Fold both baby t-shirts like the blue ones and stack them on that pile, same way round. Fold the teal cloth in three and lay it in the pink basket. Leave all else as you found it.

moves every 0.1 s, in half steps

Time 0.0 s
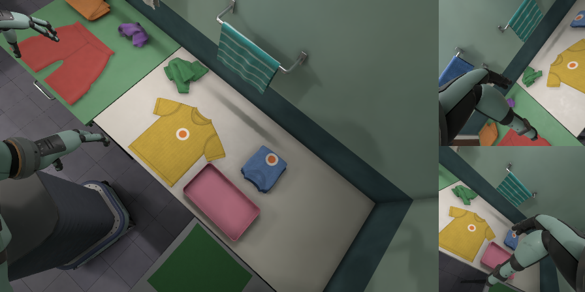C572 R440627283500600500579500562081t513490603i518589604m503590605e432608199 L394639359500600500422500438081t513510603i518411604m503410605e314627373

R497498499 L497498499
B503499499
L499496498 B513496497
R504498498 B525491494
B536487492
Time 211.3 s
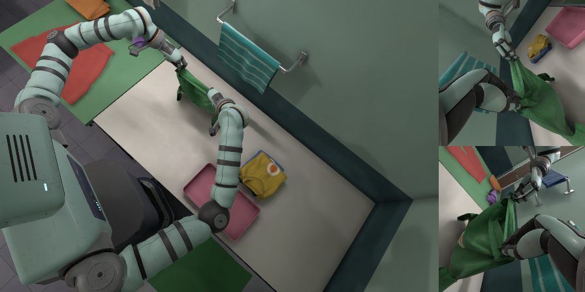C572 R513695355509592537445473579000t512534605i518541605m503539606e514678251 L480691383524597506414518547000t511466605i518461605m504459606e383677391

R456530448486492504500 L456534448496506511500
R456536450485492505500 L458538449494508511500
R459538451485492505500 L458542449494508511500
R459540451486492504500 L459546451494506511500
R460542453488492503500 L460546453494506511500
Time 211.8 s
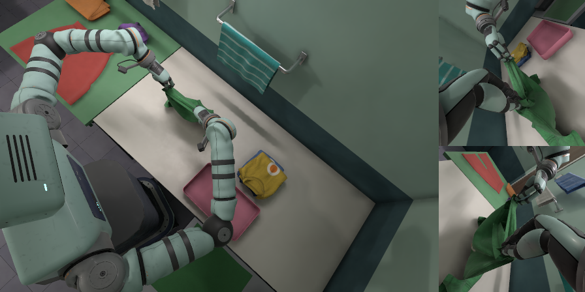C572 R502706341504597526440482578000t512534605i518541605m503540606e516683242 L469703370514599501415512551000t511466605i518461604m504459606e373679389

R460544453486492502500 L461546454496508511500
R460546453486492502500 L461548454496508511500
R461546454487492501500 L462552456494506511500
R462548456487494500500 L464552457495504513500e489526492
R462552456487494500500 L467552458497506512500
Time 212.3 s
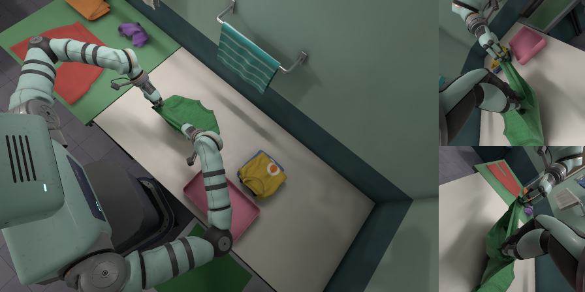C572 R491720328502599514435491576000t512534605i518540605m503540606e517689235 L458718358504600496417505556000t511465605i518461604m504459606e367683387

R463552458488492499500 L467554458496506511500
R464552457488492499500 L465556459496506511500
R462550456488494499500 L465554459494506511500
R462550456487494500500 L465554459494506510500
R462550456487494500500 L465554459493506508500
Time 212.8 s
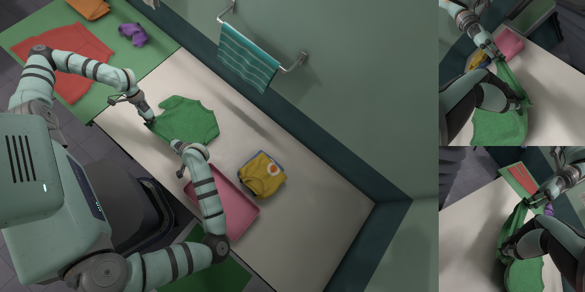C572 R480735316503600503430500572000t512534605i518540605m503540606e516695230 L448734347494599492420500560000t511465605i518461604m504458606e363690384

R462550456487496500500 L465552459492506506500
R462548456487496500500 L465552459492506506500
R461548454489496501500 L465554459491506509500
R462548456489496501500 L466550461491506509500e487538477
R470536465489496501500t506538477 L474538468494504505500e490532478
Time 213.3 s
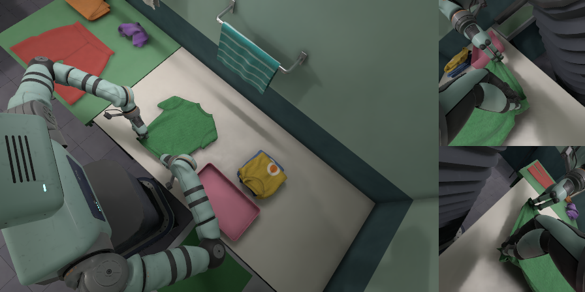C572 R470750304503600491428508569000t512534605i518540605m503540606e513701226 L438750335486598484424500564000t511465605i518461604m504458606e358699378

R480524476 L483526477495502504500
R490510487497500499500 L490512489
hold
hold
hold
hold
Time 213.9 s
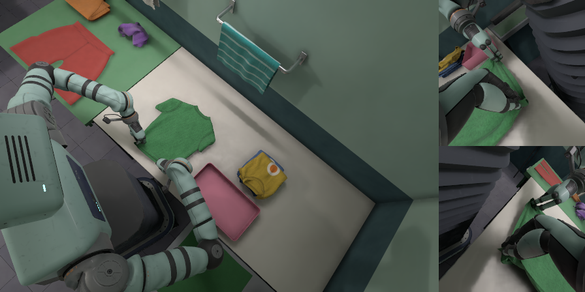C572 R467753301503599488427510568000t512534605i518540605m503540606e512703225 L436754333484597482424500565000t511465605i518461604m504459606e357702377

hold
hold
R500498500
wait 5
L498504496506502495500
L496510495511502490500
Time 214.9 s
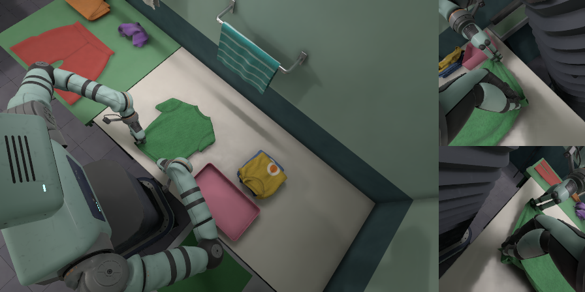C572 R467753301503599488427510568000t512534605i518540605m503540606e512703226 L436754333486598484424500566000t511465605i518461604m504459606e357702376

L495512494513500490500
L495510494515500489500
L496506495
L499500498503500496500
hold
